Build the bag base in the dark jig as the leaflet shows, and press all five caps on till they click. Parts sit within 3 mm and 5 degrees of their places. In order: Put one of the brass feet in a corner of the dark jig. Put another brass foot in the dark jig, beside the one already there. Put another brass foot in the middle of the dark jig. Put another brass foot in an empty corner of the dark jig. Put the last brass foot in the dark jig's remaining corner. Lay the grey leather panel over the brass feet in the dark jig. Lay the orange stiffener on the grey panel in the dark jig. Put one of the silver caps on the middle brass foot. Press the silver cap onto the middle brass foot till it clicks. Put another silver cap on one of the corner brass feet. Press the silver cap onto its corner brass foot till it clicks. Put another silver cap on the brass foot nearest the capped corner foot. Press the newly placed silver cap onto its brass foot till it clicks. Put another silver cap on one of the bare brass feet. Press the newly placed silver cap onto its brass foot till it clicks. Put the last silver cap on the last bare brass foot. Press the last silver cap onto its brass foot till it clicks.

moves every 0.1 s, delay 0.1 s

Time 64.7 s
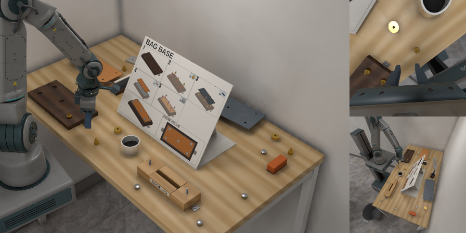C538 R427786597488599500507500400035e392657568

R511525488
R505524494500499500500
R501521498
R500515500
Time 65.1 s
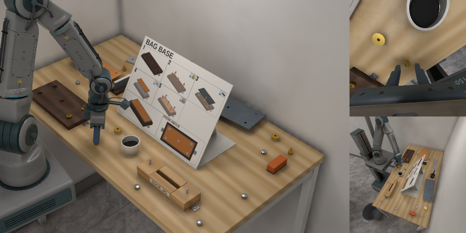C538 R433796591485599499509500400035e400661579

R500507500
hold
hold
hold
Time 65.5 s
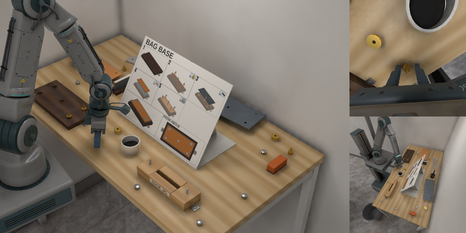C538 R433800591486599499510500400035e403663582

R500500500500500500465
hold
hold
hold
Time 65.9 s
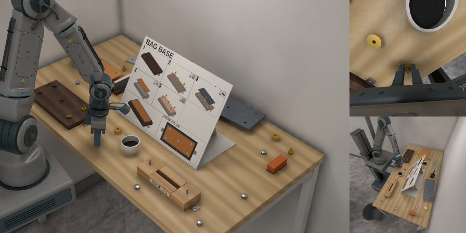C538 R433800591486599499510500400016e403663582

R499495501
R498485503
R495477509500501500500
R490477516
R483481527500502500500
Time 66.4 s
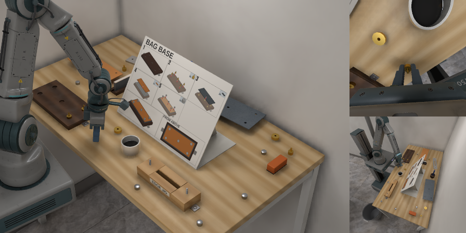C538 R432794593486599499509500400016e398661578

R476484537500503500500
R472487543500503500500
R470491545500503501500
R470495546501503501500
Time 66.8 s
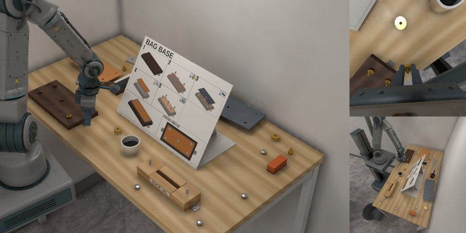C538 R423787606486599499506500400016e390659575

R470498547501504500500e483506517
R469499547501504500500e482508520
R469499547500503500500
R471501544500503501500
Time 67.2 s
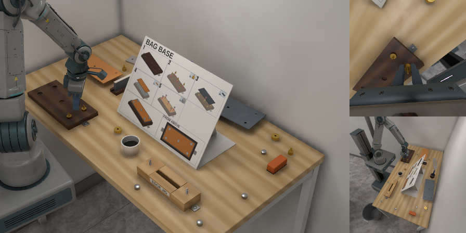C538 R410786626486599500501500400016e383661582

R473505541501503501500
R478508534501502500500
R485508524
R491506513
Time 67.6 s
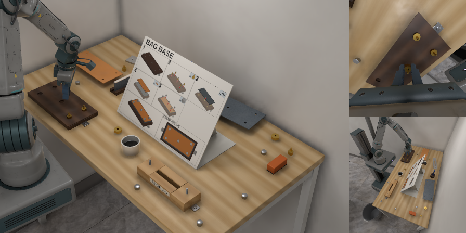C538 R399788643485599500497500400016e378665591

R497503505
hold
hold
hold
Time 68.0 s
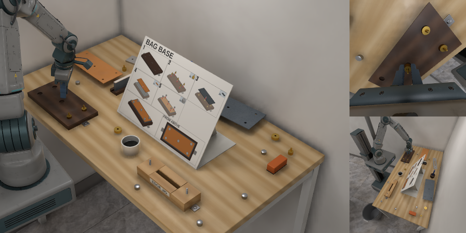C538 R397790646486599500497500400016e376667593

R500500500
R499501500
R495505500500501500500
R492509500
R493511500
R497511500
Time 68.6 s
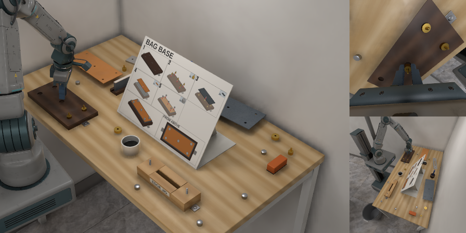C538 R395791646485599501496500400016e376668594

R499510499
R500508500
R500504500
hold
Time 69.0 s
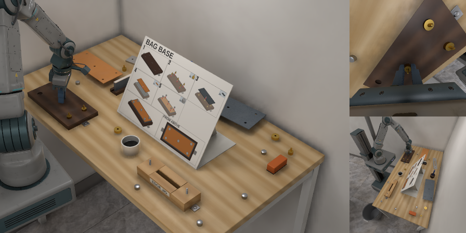C538 R394796646486599501496500400016e376670597

hold
R500500500500500500511
hold
hold
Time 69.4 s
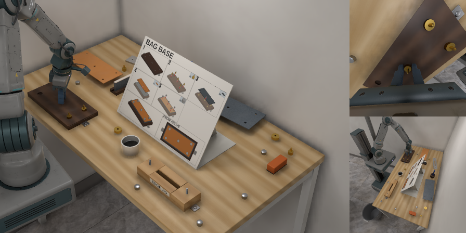C538 R394796646486599501496500400027e376670597

hold
R500493499
R500482500
R501472500500500497505
R503468501500500491500
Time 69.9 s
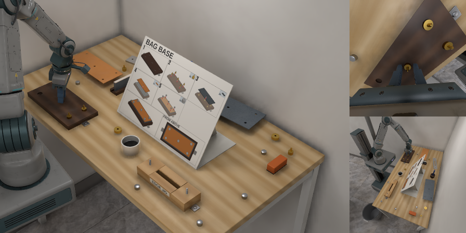C538 R394793646486599501496500400027e376668595

R503472501500500489500
R502479500500500491500
R502487499499500494500
hold
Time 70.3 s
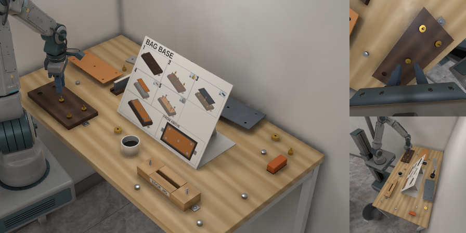C538 R395782646498600501496501400032e371664586

R500499500
hold
hold
R500498500e497499500
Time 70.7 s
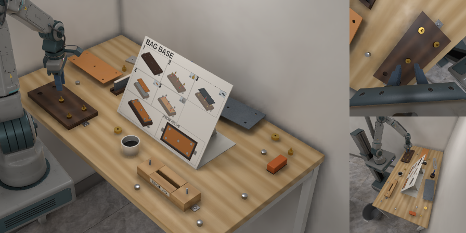C538 R395780646500600500496500400032e370663585

R500493500e497493500
R500486500e498485500
R500478500e500479499
R500473500e501476496
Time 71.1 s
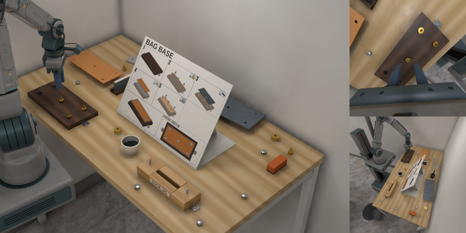C538 R395777646500600500496500400032e369661585

R500473500e501476496
R500477499e500478499
R500480500e499479501
R500479500e500479500
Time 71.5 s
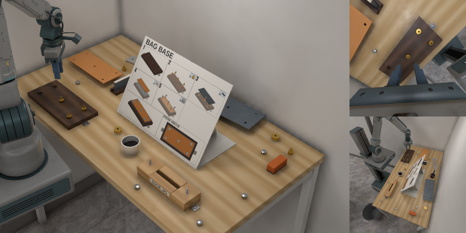C538 R395766646500600500496500400032e369651584

R500479500e500479500
R500479500e500479500
R500480500e500479500
R500481500e500479501
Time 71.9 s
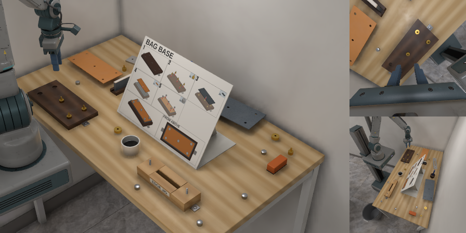C538 R395758646500600500496500400032e369642584

R501484500e499480504
R500491500e499487504
R500498500e499495502
Re500500499
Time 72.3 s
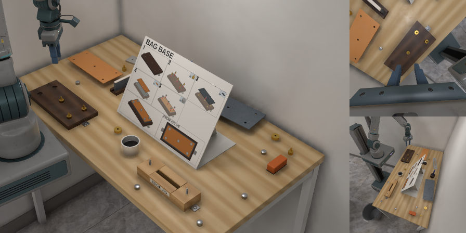C538 R395751646500600500496500400032e369635585

hold
hold
hold
B505500496
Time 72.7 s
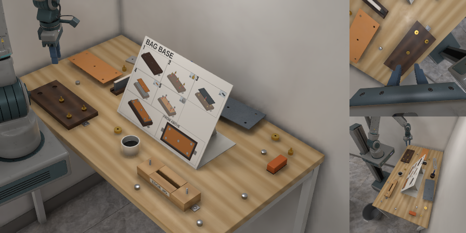C538 R395751646500600500496500400032e369635585

B518500487
B534499475
R504501501 B548498465
B556498459
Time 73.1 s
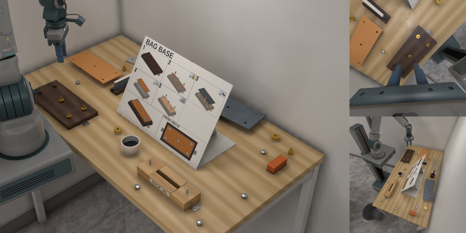C538 R403751649501600500493500400032e376635589

B559498459
B555498461
B547498466
B534499476
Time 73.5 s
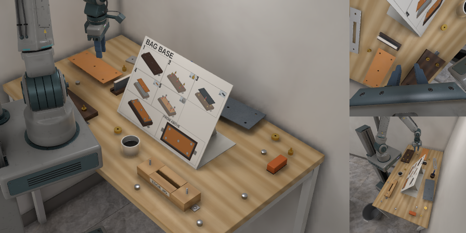C538 R437752657500600500481500402032e403635601

B519500489
hold
hold
hold
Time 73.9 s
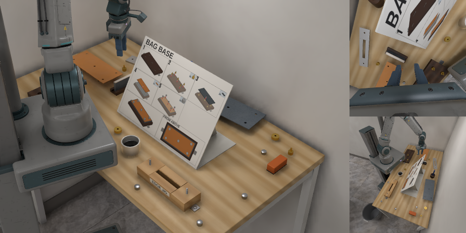C538 R451752659500600500477500403032e414635605

hold
hold
hold
R501499498
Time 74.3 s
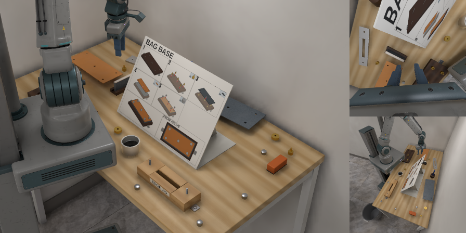C538 R450751659500600500477500403032e413635604

R508492492
R516484484500499500500
R524476475500496500500
R530473471500493499500
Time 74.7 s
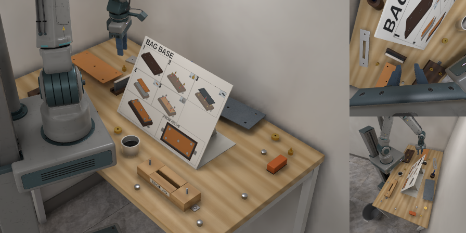C538 R453748656500600500477500403032e415633601

R536472470500491498500
R539473471499489498500
R543475473499489498500
R546478476499488498500
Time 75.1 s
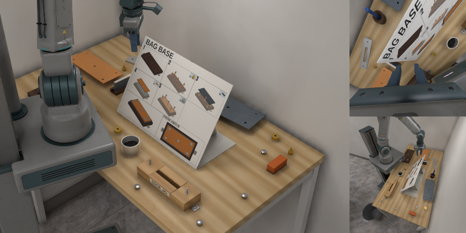C538 R468737644502600500490500401032e421628588

R549482478499488498500
R550486480500489499500
R552490482500489499500
R553493483500489498503
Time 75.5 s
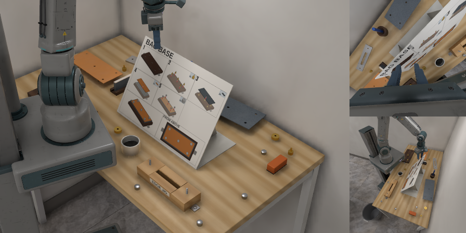C538 R487729634504600500506500400032e426628585

R553497483500489498500e518509521
R553500482500489498500
R553505481500489498500
R552509479500490498500
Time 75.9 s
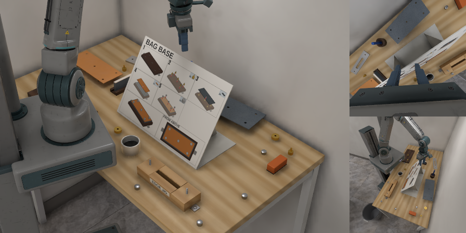C538 R509727627506600502522500402035e434631593

R550514477500490498500
R548517477500490498500
R547520476500490498500
R546522476501490498500
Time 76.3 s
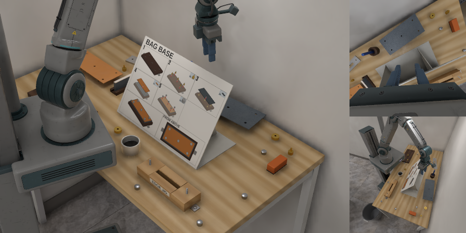C538 R530733618508600503536500407035e448637599

R544525476501490498500
R543526476501490498500
R542527476501491499500
R542528475501491499500e540527495
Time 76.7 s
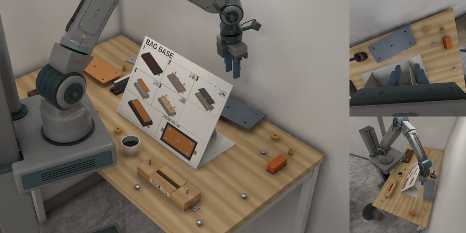C538 R549743609509599505549500413035e465646599

R541529475500491498500
R540530476500491498500
R539531477501491499500
R539532476501491499500
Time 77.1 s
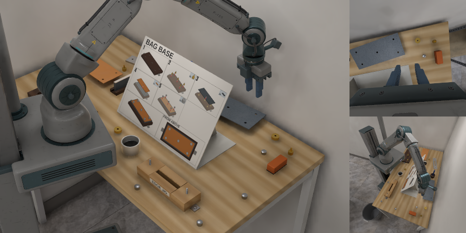C538 R566755599510599507560500420035e482658595

R538534477501491498500
R537535478501492498500
R535537480501492499500
R533539481501492499500
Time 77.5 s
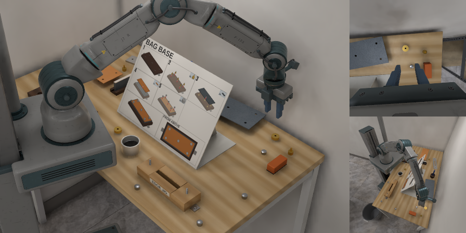C538 R582769589510599510570500428035e497673587

R529542483501493499500
R525543485501495499500
R517541490500497499500
R509536495
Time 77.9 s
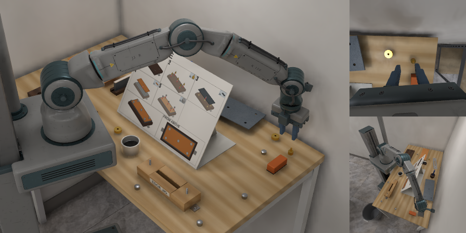C538 R595786582509599512577501436035e508694578

R503528499
R500521500
R500511500
hold
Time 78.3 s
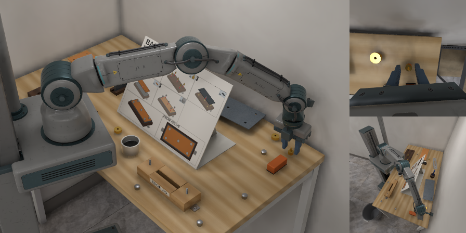C538 R597798580510599512577500436035e511704576

hold
hold
R500500500500500500465
hold
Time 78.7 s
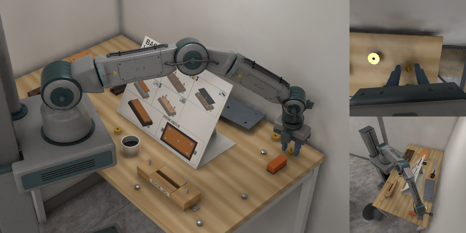C538 R597799580510599512577500436035e511705576

hold
hold
R499498500
R497487502e497488506
